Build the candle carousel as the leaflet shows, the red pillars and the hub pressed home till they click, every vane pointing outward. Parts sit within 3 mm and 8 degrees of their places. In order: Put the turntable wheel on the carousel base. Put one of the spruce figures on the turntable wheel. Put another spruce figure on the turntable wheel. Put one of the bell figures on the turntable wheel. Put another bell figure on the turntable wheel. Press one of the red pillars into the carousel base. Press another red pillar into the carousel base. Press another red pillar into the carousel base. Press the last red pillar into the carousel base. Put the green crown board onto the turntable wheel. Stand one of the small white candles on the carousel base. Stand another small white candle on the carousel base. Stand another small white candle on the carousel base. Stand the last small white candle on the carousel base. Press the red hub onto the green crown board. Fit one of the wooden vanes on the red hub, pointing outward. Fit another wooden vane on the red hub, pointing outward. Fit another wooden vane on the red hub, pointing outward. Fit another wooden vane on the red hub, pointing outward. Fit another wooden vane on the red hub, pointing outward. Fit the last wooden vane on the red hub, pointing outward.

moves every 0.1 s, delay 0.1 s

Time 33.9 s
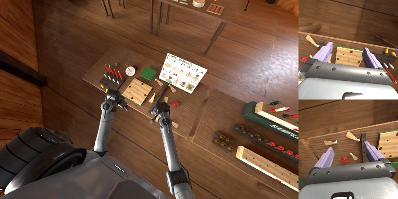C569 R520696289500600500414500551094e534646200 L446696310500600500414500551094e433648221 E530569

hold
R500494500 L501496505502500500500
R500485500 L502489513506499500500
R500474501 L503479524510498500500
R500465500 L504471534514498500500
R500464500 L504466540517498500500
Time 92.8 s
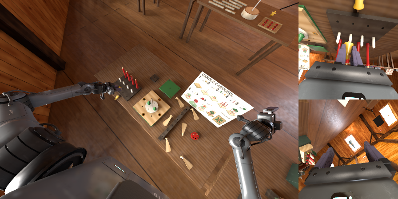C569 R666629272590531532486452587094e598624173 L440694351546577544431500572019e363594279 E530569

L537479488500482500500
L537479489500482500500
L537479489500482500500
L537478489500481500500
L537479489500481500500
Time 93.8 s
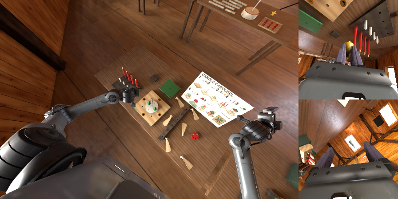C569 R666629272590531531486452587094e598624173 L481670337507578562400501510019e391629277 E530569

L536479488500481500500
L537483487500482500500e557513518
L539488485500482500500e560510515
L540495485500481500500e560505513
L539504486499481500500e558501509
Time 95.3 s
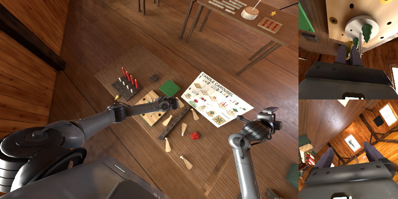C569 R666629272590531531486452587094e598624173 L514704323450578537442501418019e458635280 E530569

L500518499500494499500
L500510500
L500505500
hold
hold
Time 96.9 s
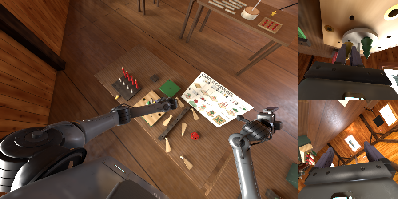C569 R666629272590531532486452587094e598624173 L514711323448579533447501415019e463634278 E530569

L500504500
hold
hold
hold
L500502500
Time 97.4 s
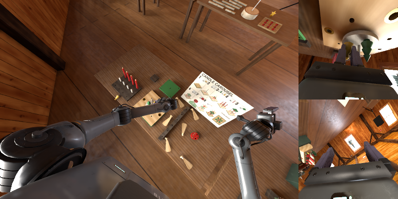C569 R666629272590531532486452587094e598624173 L514713323448579533447501415019e463634277 E530569

L500505500
L500505500
L500503500
hold
hold
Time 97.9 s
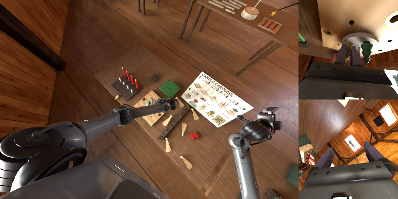C569 R666629272590531532486452587094e598624173 L514714323448579533447501415019e464634277 E530569

L500500500500499500513
hold
hold
hold
hold
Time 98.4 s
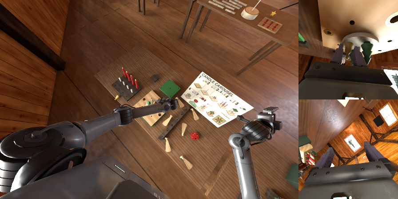C569 R666629272590531532486452587094e598624173 L514714323448579533448501415032e465633277 E530569

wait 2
L504494497
L509486494
L515478491
L517474490
L511483493
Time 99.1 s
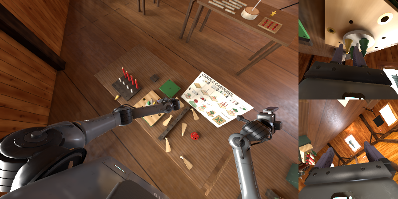C569 R666629272590531532486452587094e598624173 L519705319448579533447501415032e466633277 E530569

L503494498
L499500500
hold
L500498500500501500508
L501489501499504499500
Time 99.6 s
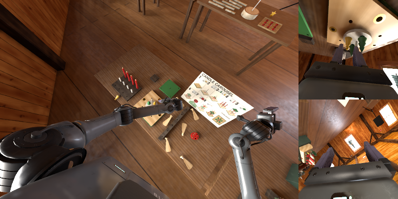C569 R666629272590531532486452587094e598624173 L520704319448579533447501415032e466633277 E530569

L500478501499507499500
L500465502499511499500
L499455503498515498500
L495450508498516498500e471504510
L488451513498516499500
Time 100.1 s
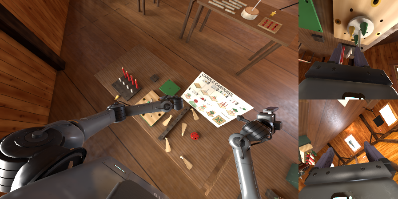C569 R666629272590531532486452587094e598624173 L520683321460582541429501429040e453635282 E530569

L479459520498517499500
L470469526498517499500
L463483531497517499500
L460496534497517499500
L460506533498517499500
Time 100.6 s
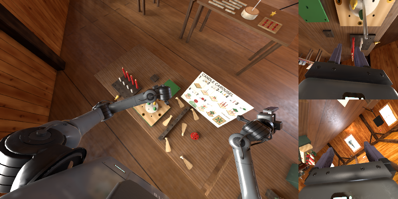C569 R666629272590531532486452587094e598624173 L503670335477585548410500456040e431637283 E530569

L460511532498517499500
L458514529497517499500
L457516524497517499500
L455517518498517500500
L453516514498517500500
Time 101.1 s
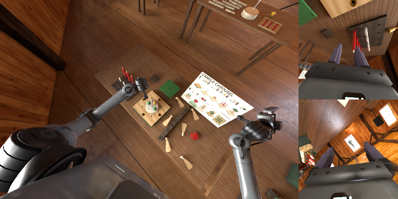C569 R666629272590531532486452587094e598624173 L480677350494588548401500487040e413642268 E530569

L451515509498517500500e493510461
L450516502498517500500e500509463
L449516496497516500500e507508466
L449515492497516501500e512507471
L450515488497517501500e511504480
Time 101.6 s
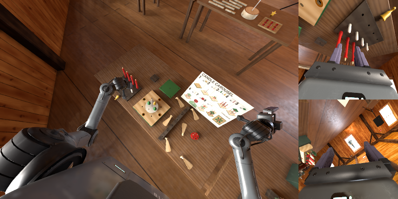C569 R666629272590531532486452587094e598624173 L452686350509590543402501520040e415647249 E530569

L451515486497517501500e504502490
L451516485497516502500
L452518485497516502500
L457526486497517501500
L465533488497516501500
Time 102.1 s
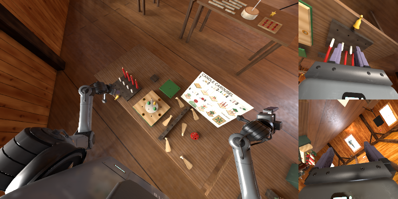C569 R666629272590531532486452587094e598624173 L426697342520592533414500551040e407646245 E530569

L478534492498514502500
L490531496499511502500
L497521499499506501500
L499512499
L499505500
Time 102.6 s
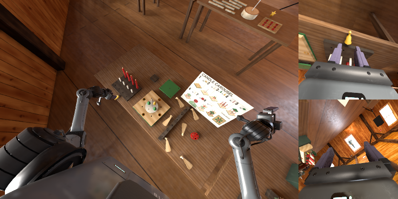C569 R666629272590531532486452587094e598624173 L420710340523593527424500564040e401643246 E530569

hold
hold
hold
hold
L499507497
L498515495e503502494
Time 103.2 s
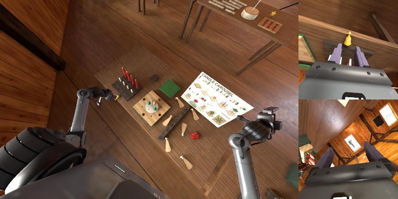C569 R666629272590531532486452587094e598624173 L419712340523593527423500564040e401643245 E530569

L499521497
L501524501
L503522504
L503518505
L503512504
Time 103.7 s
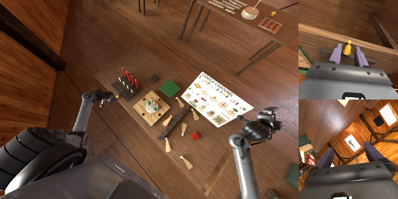C569 R666629272590531532486452587094e598624173 L420724340523594527423500564040e402644246 E530569

L502507502
L501503501
hold
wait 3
L500500500500499500474
hold
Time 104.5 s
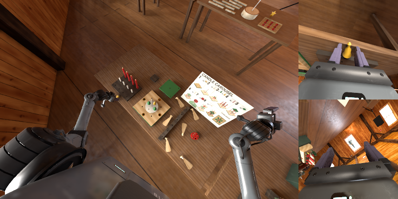C569 R666629272590531532486452587094e598624173 L421726341523594527423500564040e402644247 E530569

hold
hold
hold
hold
hold
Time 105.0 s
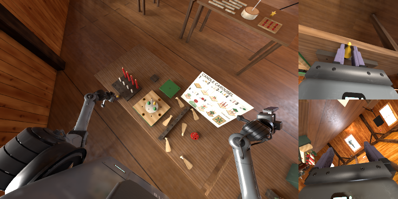C569 R666629272590531532486452587094e598624173 L421726341523594527423500563020e403644247 E530569

hold
L500500500500500500493
hold
L500500500500500500504
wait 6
L500489500
L500479499500501501500
L501479498498507502500
L503484497496512503500
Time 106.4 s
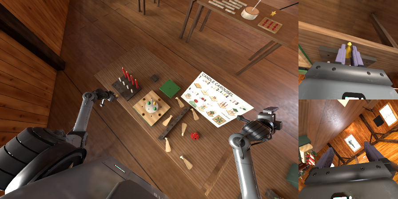C569 R666629272590531532486452587094e598624173 L421719340522594526426499567020e402644247 E530569

L504487497495515505500
L505491494495517506500
L506494492495517506500
L507495492495517506500
L508496492495517506500
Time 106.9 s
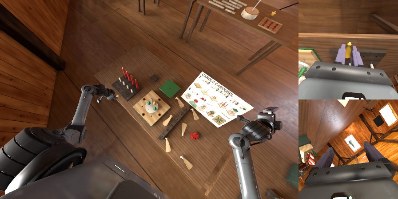C569 R666629272590531532486452587094e598624173 L424714337517598511450499586020e399641255 E530569

L508497493496517507500e503498514
L508498492497518507500e500497513
L509498492498518507500e491492515
L507497493498517508500e485488518
L507497494498517508500e486486520
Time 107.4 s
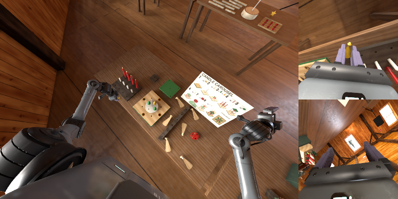C569 R666629272590531532486452587094e598624173 L428712332503600502484499599020e396637264 E530569

L508498494499517507500e487485519
L509498493499517507500e488485519
L508498494500517507500e491486520
L508498495500517507500e493486520
L509498495501517507500e495486520
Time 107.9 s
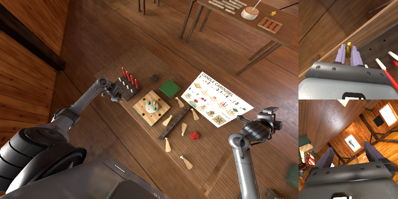C569 R666629272590531531486452587094e598624173 L433711329490599503518499598020e390630274 E530569

L509498495502517507500e497487519
L509498495502517507500e499488518
L509498496502516507500e501488518
L509497497503516507500e502488518
L509498497503517507500e502489516
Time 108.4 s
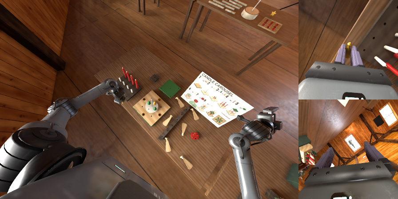C569 R666629272590531531486452587094e598624173 L438710327478597513548499588020e390623284 E530569

L509498497504517506500e504495510
L510498497504517506500e504500504
L510498496505517506500
L511498498506517506500
L511498498506517505500
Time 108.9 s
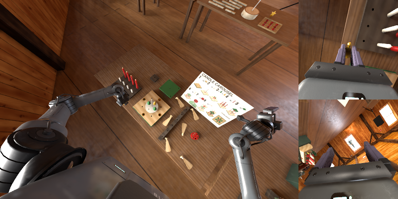C569 R666629272590531532486452587094e598624173 L444709325474592530574499567020e391622287 E530569

L512498498506517505500
L512498498506517504500
L513499499506518503500
L512498499507518503500
L512498499507517503500
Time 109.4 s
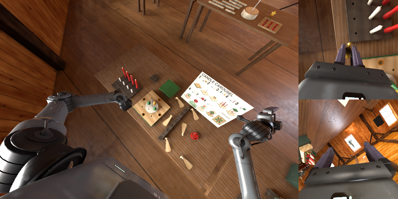C569 R666629272590531532486452587094e598624173 L450708324481585549592499539020e389616292 E530569

L513498498507517502500
L514498499507517502500e506476524
L512498499507516501500e511478523
L512499498507516501500e516480524
L507499499505511500500
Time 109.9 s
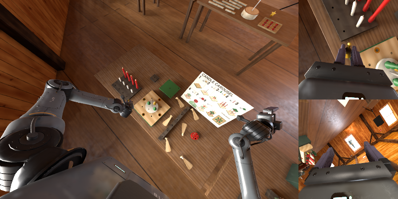C569 R666629272590531531486452587094e598624173 L457707324494578562599499511020e394604304 E530569

hold
hold
hold
hold
hold
L507500499503507501500e513496509
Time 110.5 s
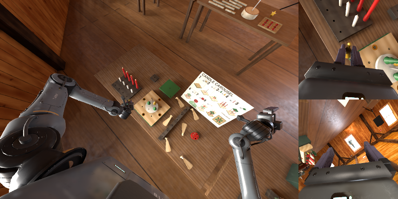C569 R666629272590531532486452587094e598624173 L457707324496577564600498508020e396603306 E530569

L513500498506514501500e528492518
L515498499508516499500e537492520
L514498500508517499500e537497515
L514499500508517499500e526508504
L515499499508517498500e512516495
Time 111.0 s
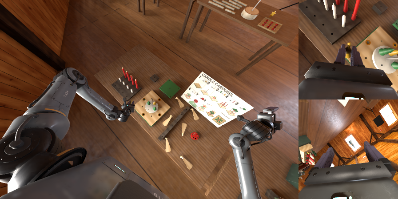C569 R666629272590531532486452587094e598624173 L465707323517568571597499478020e411602313 E530569

L514499497508517497500e504518491
L515498498508517497500e500515492
L516499498508517496500e495513491
L516499497507517496500e489511490
L515499497507518496500e486508490
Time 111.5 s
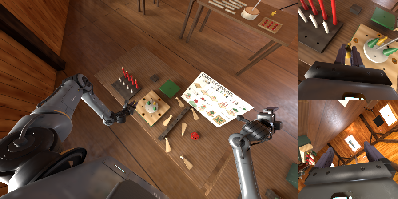C569 R666629272590531532486452587094e598624173 L473706322542557571587499450020e410609308 E530569

L515499498506518495500e485506491
L515499497505517494500e486505491
L515499496505517494500e487505491
L515500496505517494500e488504491
L514500497505517494500e490504492
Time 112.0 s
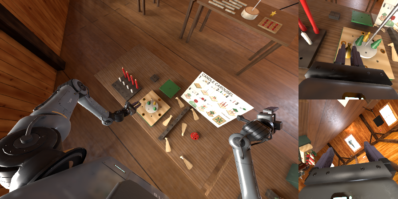C569 R666629272590531532486452587094e598624173 L481705320568544558565499424020e403612303 E530569

L514500497504518494500e492504493
L514500496504518494500e494505493
L514499496503517493500e496506493
L514499495503517493500e499508493
L513500496502517493500e505508496
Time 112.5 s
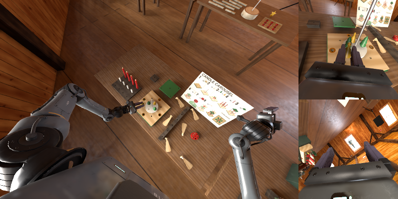C569 R666629272590531532486452587094e598624173 L490705317590529532534499406020e401616299 E530569

L513500496502517493500
L514499496502517492500
L513499495501517492500
L510500496500514494500
L508500497500511496500
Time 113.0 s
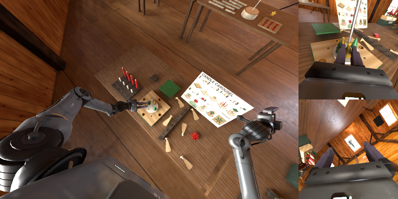C569 R666629272590531532486452587094e598624173 L496705315598517505505499400020e409622297 E530569

L507500498500507497500
L507500499
L505501500
hold
hold
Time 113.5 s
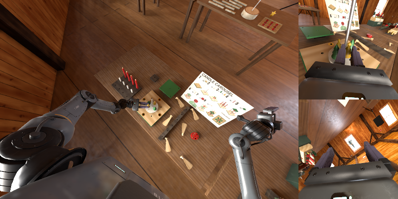C569 R666629272590531532486452587094e598624173 L500705314599513497497499400020e412625296 E530569

hold
hold
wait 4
L501502493
L502505487
L502506487
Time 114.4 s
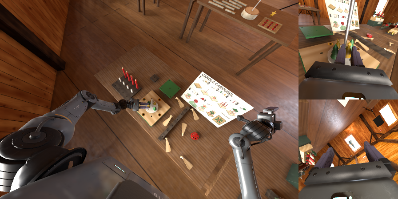C569 R666629272590531532486452587094e598624173 L500706312599513497497499400020e412626295 E530569

L501505492
L500504498
L500503500
hold
hold
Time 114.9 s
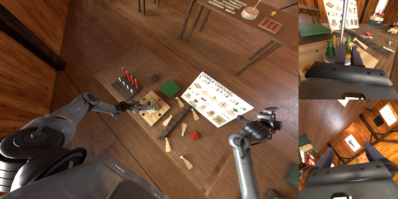C569 R666629272590531532486452587094e598624173 L500708310599513497497499400020e413627293 E530569

hold
L500501500500500501500
L500502500
L500502501
L500502500
L500503500
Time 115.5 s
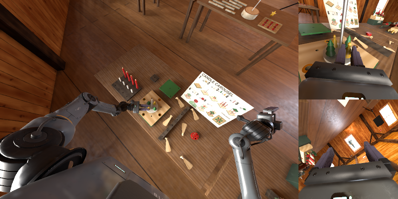C569 R666629272590531532486452587094e598624173 L500709310599514497497499400020e413628293 E530569

L500504500
hold
hold
hold
hold
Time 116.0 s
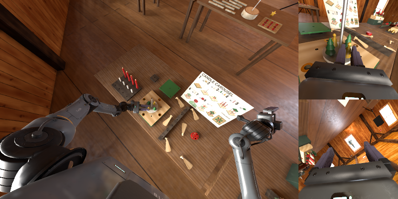C569 R666629272590531532486452587094e598624173 L500710310599514497497499400020e414629292 E530569

L500502500
L500504500
L500505500
L500503500
L499502500
